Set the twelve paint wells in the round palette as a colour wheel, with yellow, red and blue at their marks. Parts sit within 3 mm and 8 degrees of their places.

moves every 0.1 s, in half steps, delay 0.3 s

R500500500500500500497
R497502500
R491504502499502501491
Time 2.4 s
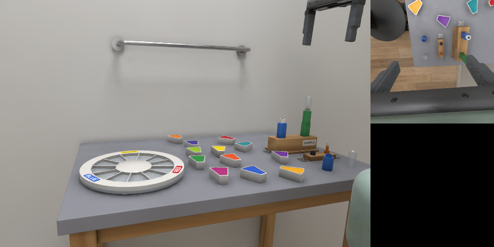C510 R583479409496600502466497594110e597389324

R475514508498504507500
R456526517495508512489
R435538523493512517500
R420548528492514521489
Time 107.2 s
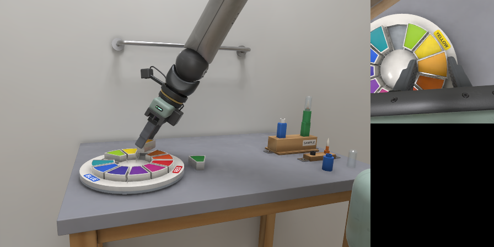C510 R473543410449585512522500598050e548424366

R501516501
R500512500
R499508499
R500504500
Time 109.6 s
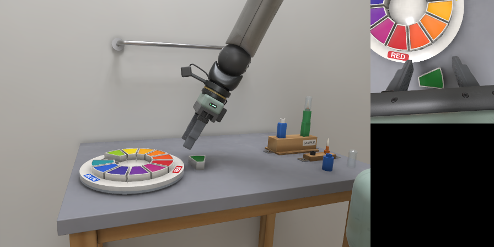C510 R502542405453588497493500600064e565416369

hold
hold
R500508500
R500518497
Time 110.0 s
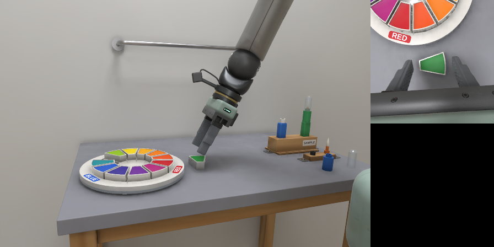C510 R508544404455589494487500599064e567416371

R499526499e507518523
R500528500e507520526
R501524501
R499518499
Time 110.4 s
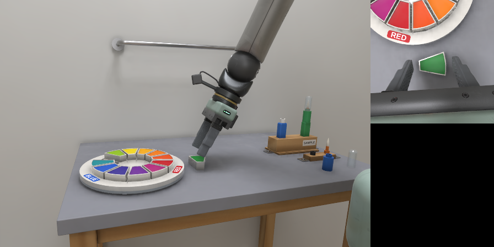C510 R508546404455589494487500599064e567417372

R501510501
R501506501500500500460
R500502500500500500460
R499502499500500500460
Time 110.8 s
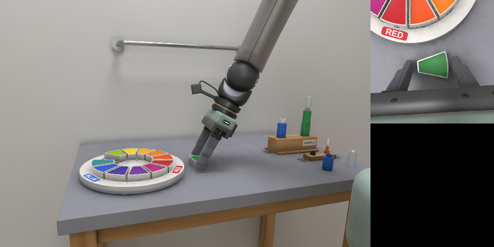C510 R508552404455589494487500599064e568421377

R499502499501500501490
R500500500500500500490
R500490500500500500490
R497478500
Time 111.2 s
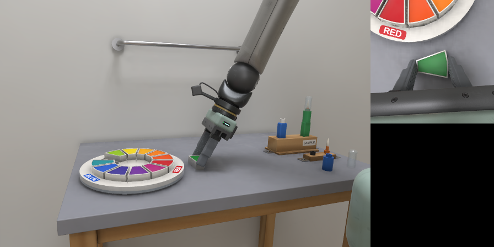C510 R508552404455589494487500599050e568422377

R496464498500496500500
R486454496500490500500
R462450494500476500500
R435454491500460500500
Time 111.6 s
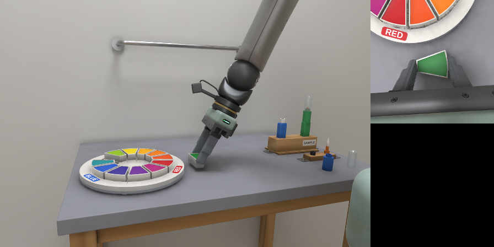C510 R508550404455589494487500599050e568420376

R413468486500446500500
R400480484500436500500
R393492482500432500500
R391500482500430500500
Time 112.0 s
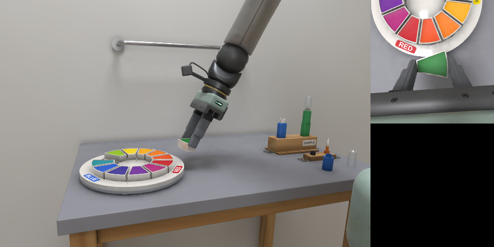C510 R499540403457589486469500595050e562417369

R392508484500430500500
R395516484501434501500
R407522486500444503500
R427522490499454501500
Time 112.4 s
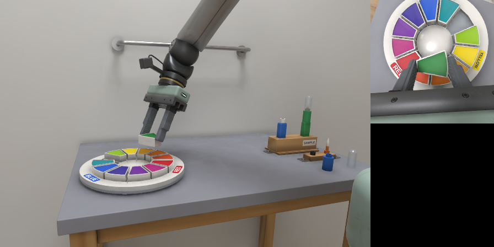C510 R476537399470589466426501567050e547430371

R455516495501472501500
R476508497501486501500
hold
hold
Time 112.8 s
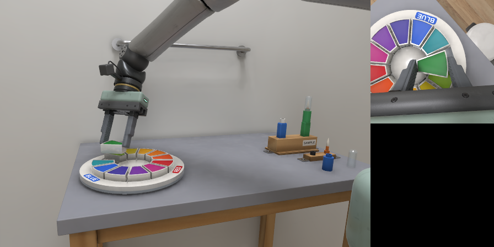C510 R456542396488589456404501528050e530456372

R500500500
hold
hold
hold
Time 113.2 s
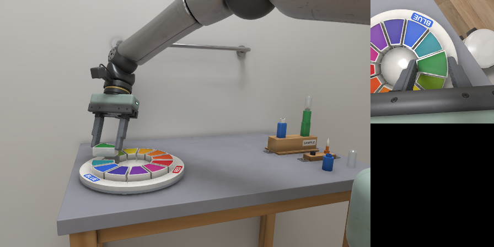C510 R453543396491589456402500521050e528461371

R500504503
R500512503
R500520503
R500522500
R500520500
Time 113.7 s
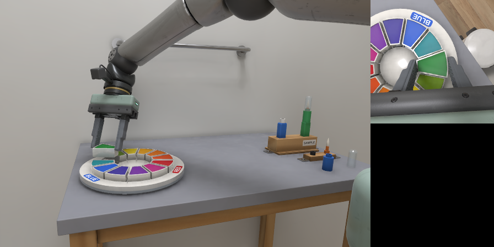C510 R453544396490589456402500522050e528462371

R500516500
R500512500
R500508500
hold
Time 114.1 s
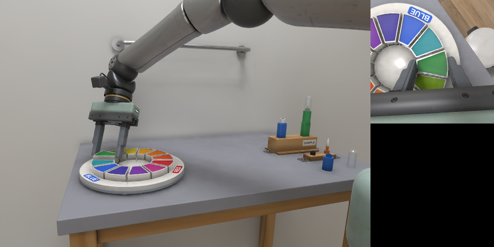C510 R453548396490589456402500522050e527465372

hold
R500502500500500500514
hold
hold
hold
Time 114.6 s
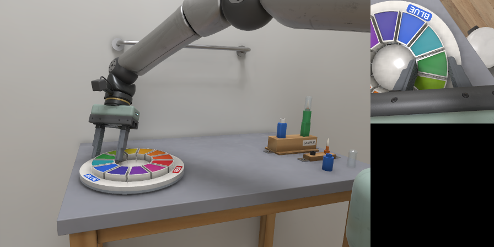C510 R453550396491589456402500522050e527466372

R500498500
R500488500
R500474500
R503452497
R509436495500500500515
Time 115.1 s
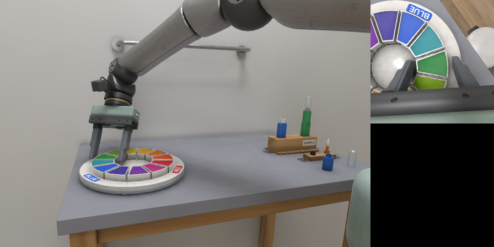C510 R453550396491589456402500522064e527466372

R518426490
R525426486
R528432483
R528446483
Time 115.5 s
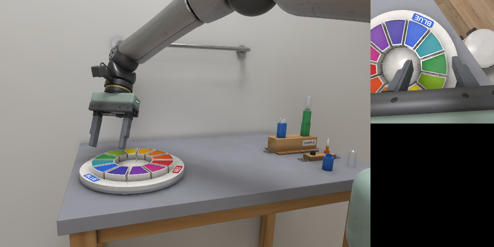C510 R454540395490589456402500522076e529458371

R521464487
R515478492
R507490496
hold
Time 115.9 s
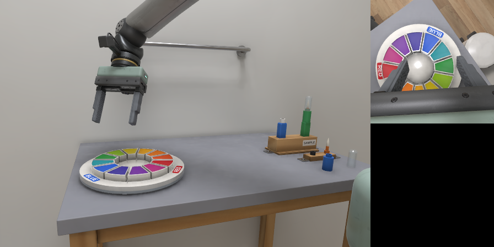C510 R460525392490589456402500522079e534442368

hold
hold
hold
hold
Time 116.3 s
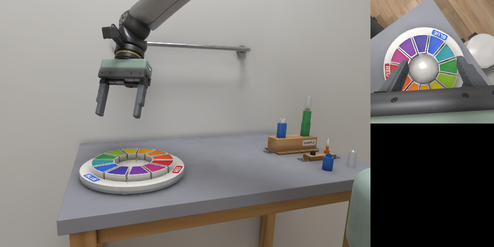C510 R462522391490589456402500522079e536438367

hold
hold
hold
hold
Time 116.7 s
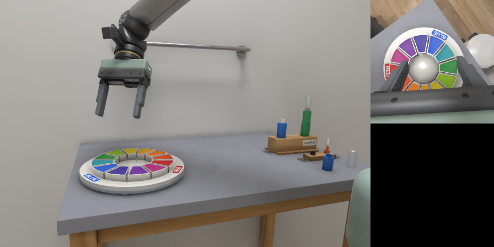C510 R462522391490589456402500522079e536438367

hold
hold
hold
hold
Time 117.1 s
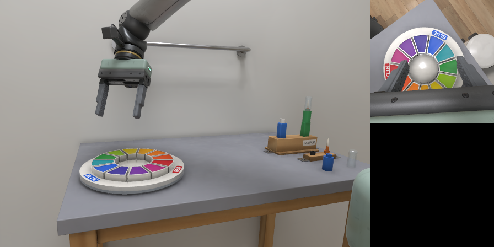C510 R462522391490589456402500522079e536438367

done
